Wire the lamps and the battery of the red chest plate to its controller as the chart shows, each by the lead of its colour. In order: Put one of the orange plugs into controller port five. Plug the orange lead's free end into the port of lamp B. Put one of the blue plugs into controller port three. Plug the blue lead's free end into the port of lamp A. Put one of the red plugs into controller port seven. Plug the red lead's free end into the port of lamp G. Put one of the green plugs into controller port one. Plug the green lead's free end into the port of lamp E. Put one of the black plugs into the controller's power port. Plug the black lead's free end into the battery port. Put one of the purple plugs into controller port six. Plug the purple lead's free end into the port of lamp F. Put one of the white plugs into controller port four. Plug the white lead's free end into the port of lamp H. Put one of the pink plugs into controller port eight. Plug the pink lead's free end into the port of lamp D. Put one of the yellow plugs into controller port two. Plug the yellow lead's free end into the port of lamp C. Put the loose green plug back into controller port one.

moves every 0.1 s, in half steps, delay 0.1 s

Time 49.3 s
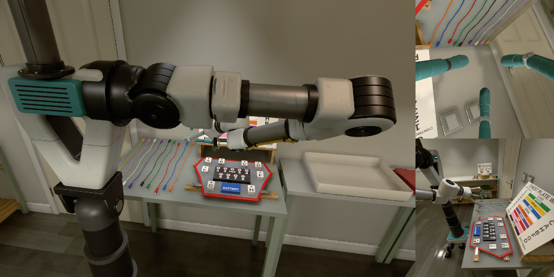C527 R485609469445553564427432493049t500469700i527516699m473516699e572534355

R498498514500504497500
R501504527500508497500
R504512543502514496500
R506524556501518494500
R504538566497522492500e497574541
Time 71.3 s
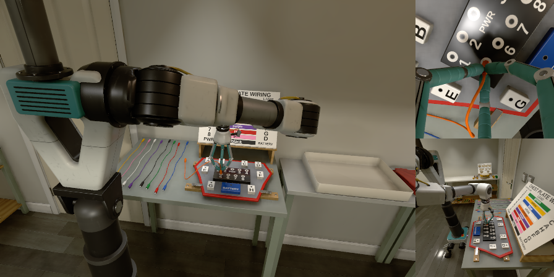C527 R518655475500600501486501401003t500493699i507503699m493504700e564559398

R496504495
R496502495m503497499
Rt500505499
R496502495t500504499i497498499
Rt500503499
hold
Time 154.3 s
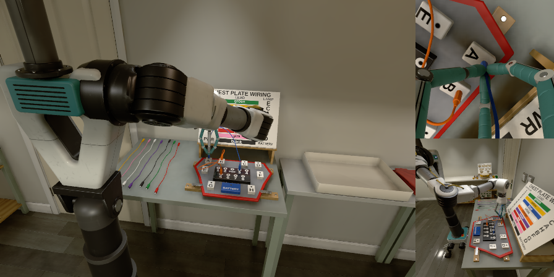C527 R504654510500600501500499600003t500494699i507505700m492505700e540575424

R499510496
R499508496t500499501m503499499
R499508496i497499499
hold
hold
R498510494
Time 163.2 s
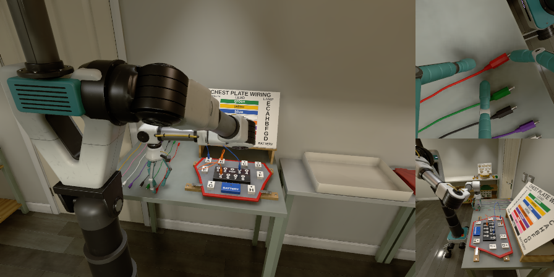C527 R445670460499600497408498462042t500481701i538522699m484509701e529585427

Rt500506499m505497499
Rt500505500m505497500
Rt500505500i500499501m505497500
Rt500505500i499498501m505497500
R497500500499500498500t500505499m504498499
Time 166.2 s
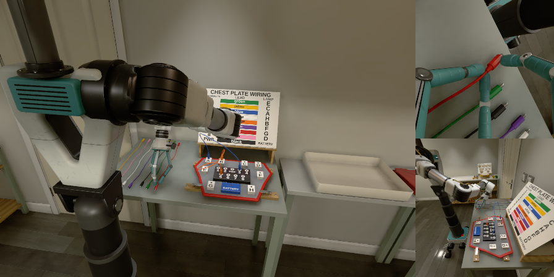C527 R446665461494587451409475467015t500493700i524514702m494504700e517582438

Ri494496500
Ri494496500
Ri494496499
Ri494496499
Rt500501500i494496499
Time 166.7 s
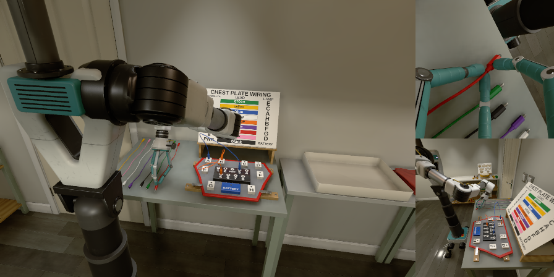C527 R445665461494587451409475467008t500493700i515509701m494503700e517582438

Ri494497499
Rt500502500i494497499
Ri494497499
Ri494496498
Rt500501499i493496498
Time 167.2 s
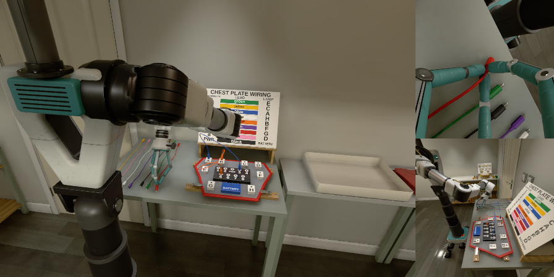C527 R445665461494587451409475467004t500494700i509506701m494503700e517582438

Ri492495497m502499499
Rt500501498m503500498
Rm504500498
Rt500502499m505501498
R499488498t500503500i494496498m506501499
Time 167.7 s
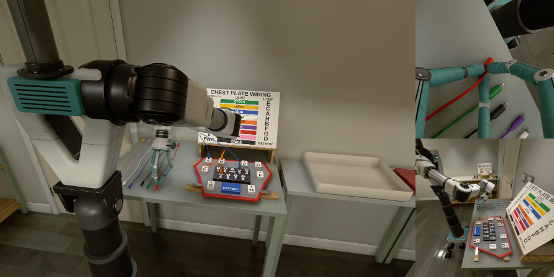C527 R445665461494587451409475467003t500493699i508505700m493503699e517582438

R500476497t500502501m506502500
R506450495t500502501m505502501
R517426489e536464500
R530400484m504500499e555450495
R544382475
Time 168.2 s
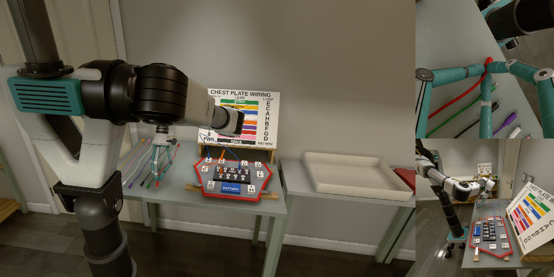C527 R448656460494587451409475467003t500493700i508504701m495505701e522577438

R553370470
R558364467
R561362467e576408483
R561364467e572402481
R567372472501496502500e571402474
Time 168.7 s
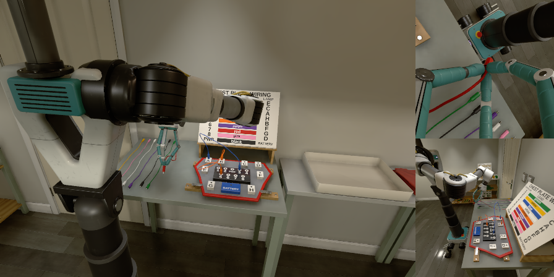C527 R459630455494587452409475467003t500493700i508504700m495505701e537562434

R575386479504490505500e571406461
R599416496516474510500e578416443
R624448511525460516500
R644482526532446521500
R657504536536438523500
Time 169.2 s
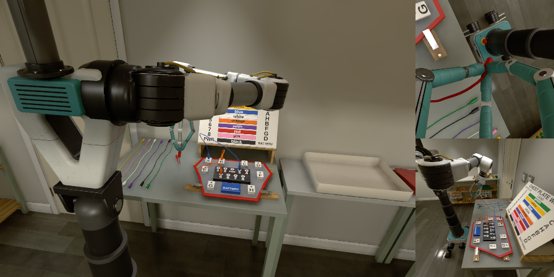C527 R480615455494592461418473449003t500493700i508504700m495505701e553548422

R663520541535434521500
R665528543533430519500
R663530544534428517500e553490394
R663534544532428515500
R656538542531430513500
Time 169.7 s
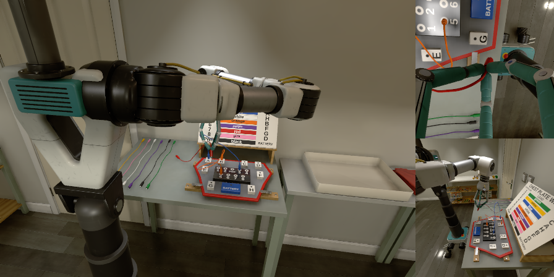C527 R512621465494598480455480413003t500493700i508504700m495505701e565547401

R645548538529436510500
R616566530520452509500
R584588522509468508500
R550598514501484507500
R525596508498492507500
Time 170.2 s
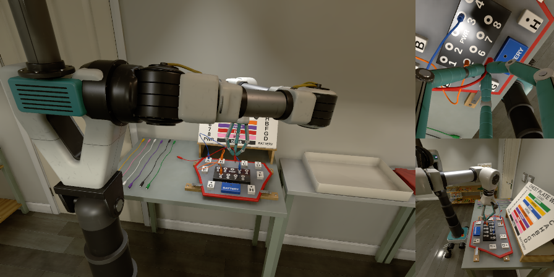C527 R535635472490599489485487402003t500493700i508504700m495505701e567549393

R509578505
R503556500
R500532497500500500500
R498516497
hold
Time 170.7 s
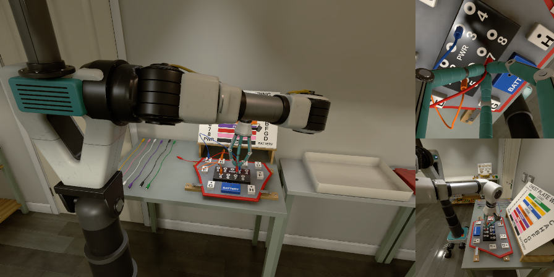C527 R536647473488599487487486402003t500493700i508504700m495505701e566553394

hold
hold
hold
hold
R498498497506500501500
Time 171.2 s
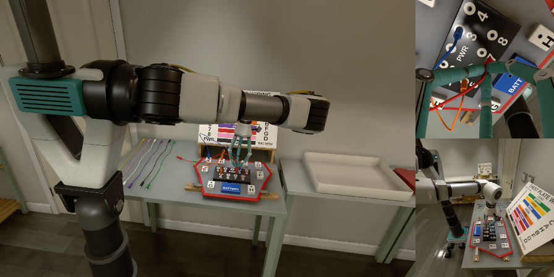C527 R536647473488599487487486402003t500493700i508504700m495505701e566553395

R499500496513500500500
R499502493523502500500
R500504490530502499500
R498506488533502499500
R497506490531502501500
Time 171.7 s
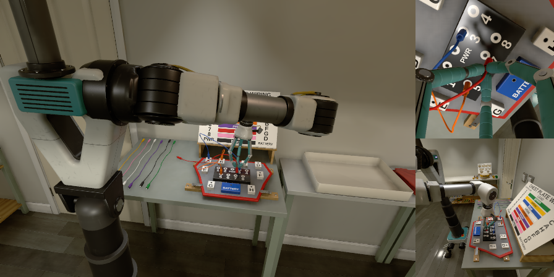C527 R537648473489599502486500401003t500493700i508504700m495505701e569551386

R494510492524502501500
R493512495516500500500
R490512497508500501500
R492512499
R492510499498500497500
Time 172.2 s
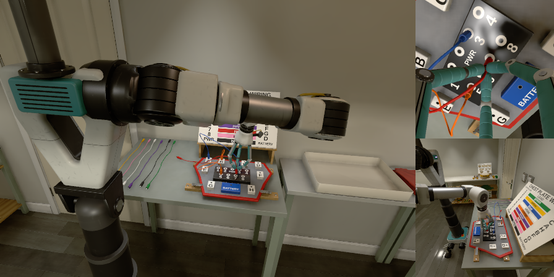C527 R536651473488599513485511402003t500493700i508504700m495505701e570551380

R492510499493500491500
R494508502486500486500
R495508504482500484500
R495508504483500485500
R496506501484500487500
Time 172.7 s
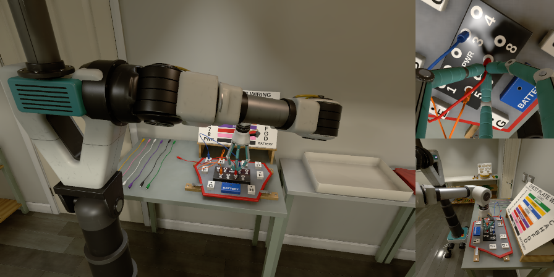C527 R535652473496600505486504401003t500493700i508504700m495506700e568554386

hold
R498504497
hold
hold
hold
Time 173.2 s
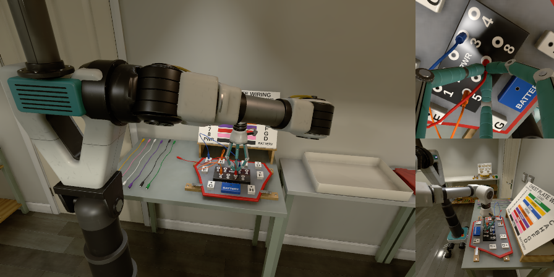C527 R536652473499600501486501401003t500493700i508504700m495506700e567555390

R499504496
R501506494
R501510494
R501512494
R501514494t500500499m499495499
R499516496t500499499
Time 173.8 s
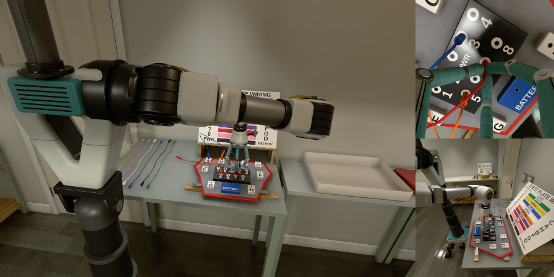C527 R536653473500600501486501401003t500492700i507503699m494506700e567555389

R499516496m499494499
R498516494t500503498m501495498
R498518494t500507498i498500500m502497499
R498520494t500506498m502498499
hold
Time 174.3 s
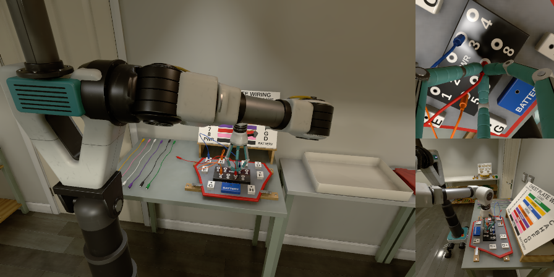C527 R536654473500600501486501401003t500490700i505502698m492503699e567556389

hold
R498514494
R498510494
R498502497
R496500498
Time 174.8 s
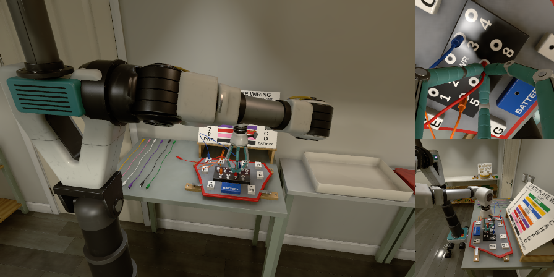C527 R536655472500600501486501401003t500491699i505503699m492504699e567556389

R496498498
Rt500502501
R496500498
hold
Rt500504499
Rt500506499m502497499
Rt500505499i499499500m502498500
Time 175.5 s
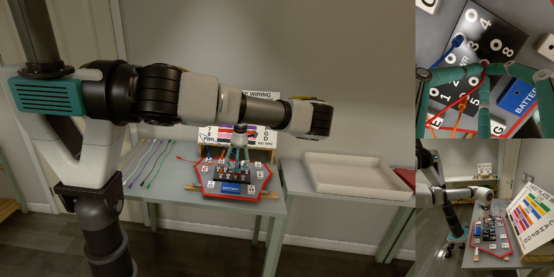C527 R536655473500600501486500401004t500492701i506504700m491505700e567556389

Rt500501500m501499500
R495500497t500499500i501500500m499500500
R495490497t500498500
R496476498t500497500i502501500m498501500
R496442498t500497500i502501500m497501500
R496406501t500494500i505503500m495503500
R487380506499502498500t500490499i509506500m491505500
R473372514499508498500t500487499i513508500m488508500
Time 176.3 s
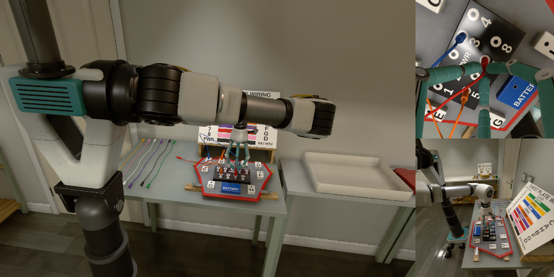C527 R536646473500600500486500401015t500485701i510506700m487507700e568552388

R453392527499528498500t500485499i515509500m486509500
R436420538498552501500t500490500m491506500e486492552
R427454546498580501500t500495500m496502500e479504563
R423478548498602501500e474512567
R422492550498616501500
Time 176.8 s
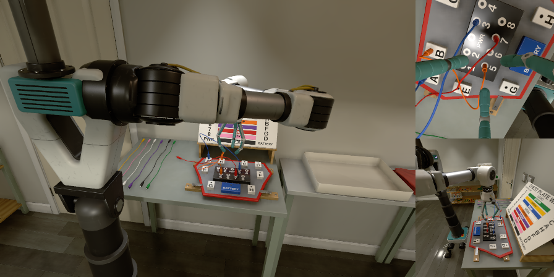C527 R526629479500600500458500409050t500469700i527516700m472516700e565551398

R422496550500622500500
R422498550501624502500
R421500548500624500500
R421500548500626503500
R421500548500626503500e457522562
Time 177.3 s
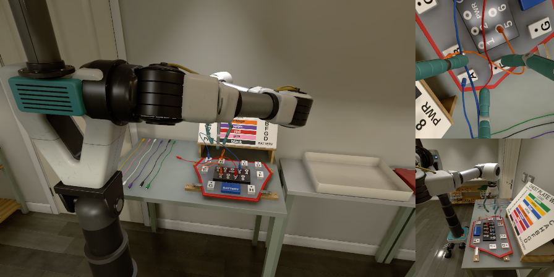C527 R511629489499600500405499470050t500469700i527516700m472515700e558556412

R423500548500626503500
R423498548498626501500
R422498550498626501500
R421498548498626501500
R421500548500624503500
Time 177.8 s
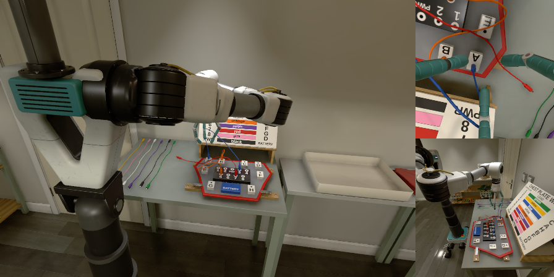C527 R496629499498600500415498552050t500469700i527516700m472515700e547561424

R421504548501624502500
R422518547501618502500e438532547
R422540547500608503500e432534546
R422572550500592503500
R422604550500578503500
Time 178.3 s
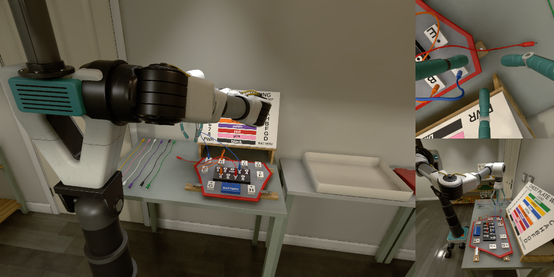C527 R481633509498600501479498598050t500469700i527516700m472515700e534567434

R423626548501566502500
R425632547501558502500
R434618540503548500500
R447594530503538500500
R468558518503524500500
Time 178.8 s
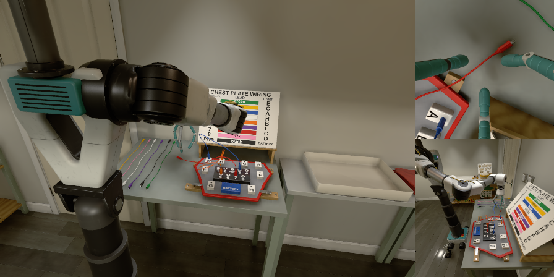C527 R467656519497600501521499598050t500469700i527516700m472515700e516579440

hold
R493508501
hold
hold
hold
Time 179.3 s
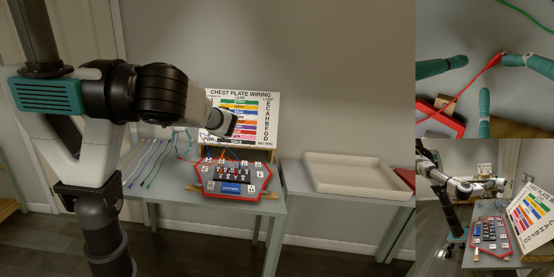C527 R464662521497600503529498596050t500469700i527516700m472515700e514581440

hold
Rt500501500i502501500m502499500
Rm501500500
Ri502501500
Ri502501500m501500500
Rt500501500i502501500
Ri502501500
Ri502501500
Ri502501500
Rt500501500i502501500
Ri502501500
Ri502501500
Rt500501500i502501500
Ri502501500
Ri502501500
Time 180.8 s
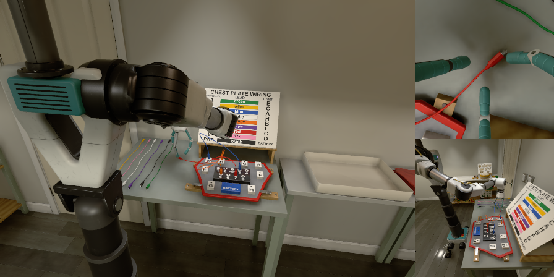C527 R464662521497600503529498596052t500472700i534520700m474515700e514581440

R499500498t500503501i503501500m503498501
R501510502499490498500
R505522503500480497500t500503501m503498501
R509532505500472497500t500504501m504498501
R509536505502470499500t500504500m504498500
R508532504500474500500t500505500m505497500
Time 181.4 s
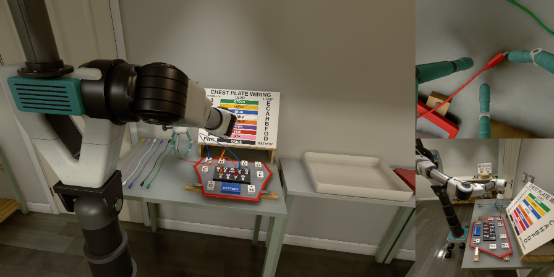C527 R466666522498600502517498599046t500478701i536521700m480512701e512582441

R504526502500482500500t500506500m505497500e494498505
R503518500t500505500m505497500
R500512500502494499500t500506499m506497499
Rt500506499i500501500m506496499
Rt500506499m506497499
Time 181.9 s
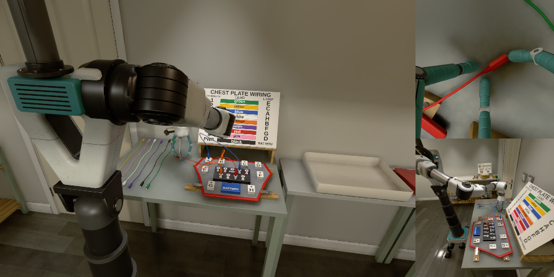C527 R466671522498600502508498600034t500487700i537521699m488507701e512582441

Rt500506499i499501500m505497499
R498498497500500500500t500505499m505497499
R498496497503500508500i498500500
R498494497511500517500i498499500
R499490498518500526500i499498500
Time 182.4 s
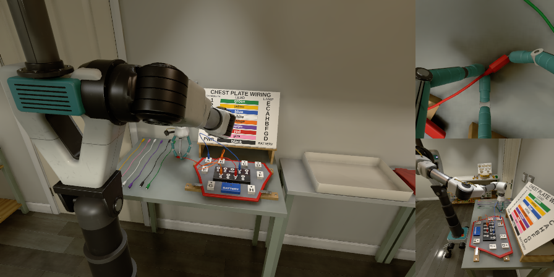C527 R466671522495600504508497600024t500493699i536522700m494503699e514582440

R499486498523500533500i500499500
R499480498527500537500i501500500
R500480497528500542500
R500478497529500543500
R502480496527500540500
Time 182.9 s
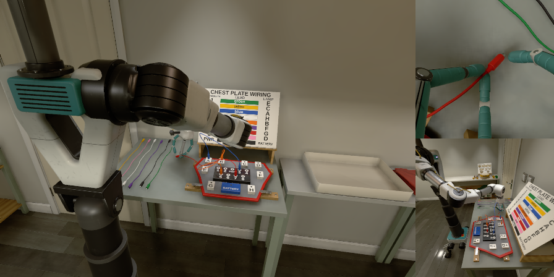C527 R465668523470593521511482598024t500493699i536521699m494503699e528587427

R500484497520500528500
hold
hold
hold
R496496498501500502500
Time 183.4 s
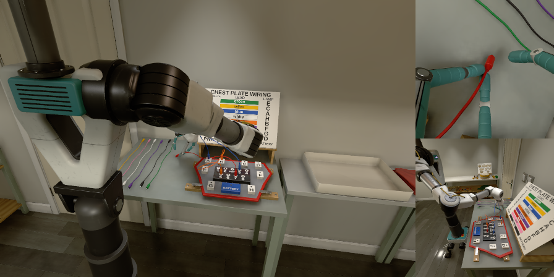C527 R464665524459587528514475596024t500493699i536521699m494503700e533589421

hold
hold
R499498498
hold
hold
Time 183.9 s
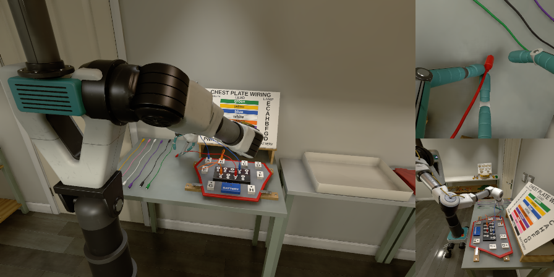C527 R464665524459587529514475596024t500493699i536521699m494503700e533589421

hold
Ri495497500
Ri497498501
hold
Ri497498501
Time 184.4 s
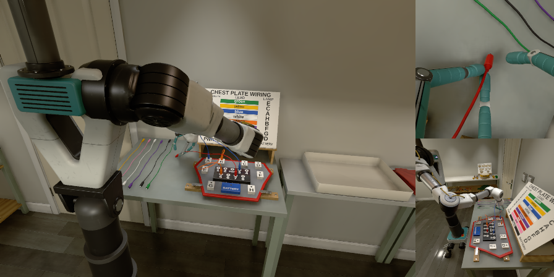C527 R464665524459587529514475596022t500493699i533519700m494503699e533589421

Ri497498501
Ri497498501
Ri496498501
Ri495497501
Ri495497500
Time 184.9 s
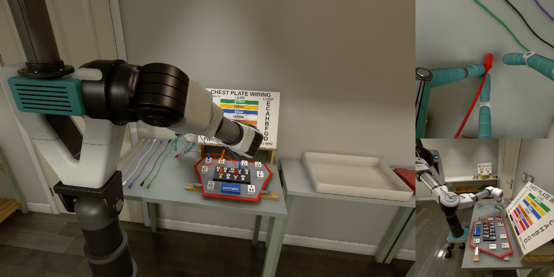C527 R464665524459587529514475596017t500493699i528516702m494503700e533589421

Ri494497500
Ri494497500
Ri494497500
Ri494496499
Ri494496499
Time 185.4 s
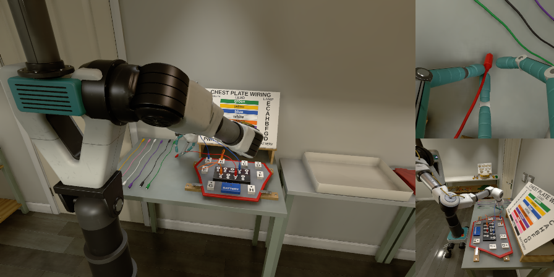C527 R464665524459587529514475596011t500493699i519511702m494503700e533589421

Ri494496499
Ri495497499
Ri495497499
Ri495497499
Ri495497500
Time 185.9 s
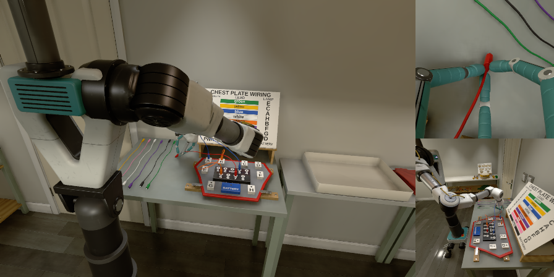C527 R464665524459587529514475596004t500493699i510506700m494503700e533589421

Ri495497499
Ri495497499
Ri494497499
R498496497t500501501
R498486497i494497498
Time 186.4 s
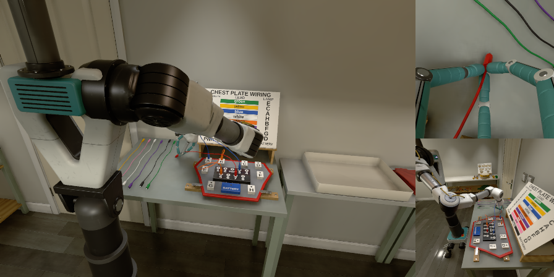C527 R464665524459587529514475596003t500493700i507505701m493503700e533589421

R501474494499502498500t500502501i494497498
R508448484498504497500t500503499i495496498
R518424468493506495500t500502498m503500499e541466490
R532398444487510493500t500499499i496495498m505500499e558452479
R544382424483516491500m506501498e568440474
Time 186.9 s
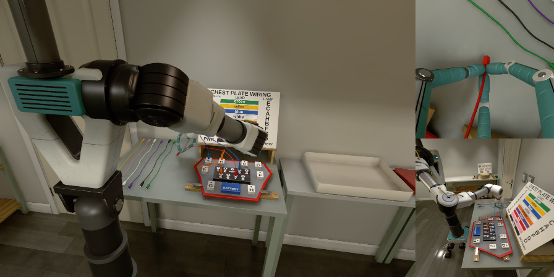C527 R467655520462588527516477596002t500493700i507504700m493503700e538585419

R553372409480518488500t500500499i496495498m507501498
R558370403479520486500
R562382395478522485500
R567398388477526480500
R572428376476528476500
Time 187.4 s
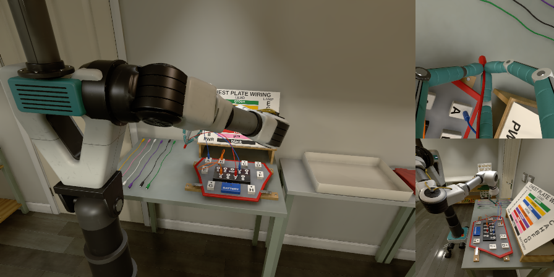C527 R479632501474594520529488595002t500491699i507502700m497505699e552572412

R576452365475532472500
R581472358475534469500
R585482356477536465500
R581496361480536465500
R574510372483532465500
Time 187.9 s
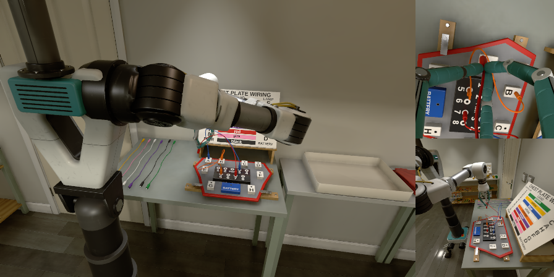C527 R497626473497600509548493587002t500491699i507502700m498505699e561564400

R557542398489524470500e521490450
R537572427493516475500e511508463
R519590457498508481500
R507590477500504487500
R500576487503500490500
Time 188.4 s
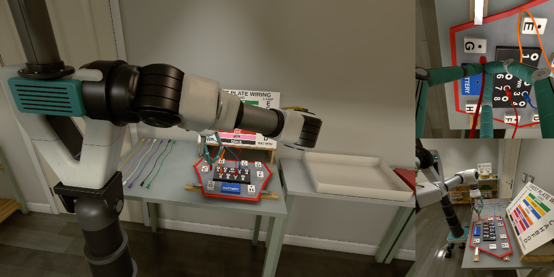C527 R507639459514599504556489582002t500491699i507501700m498505699e563566393

R498556494
R496532495
hold
hold
hold
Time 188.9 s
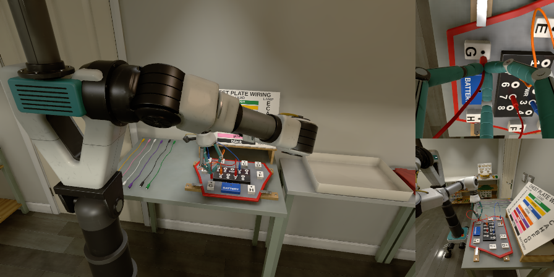C527 R507647458516599505556486582002t500491699i507501700m498505699e562570393

hold
hold
hold
hold
hold
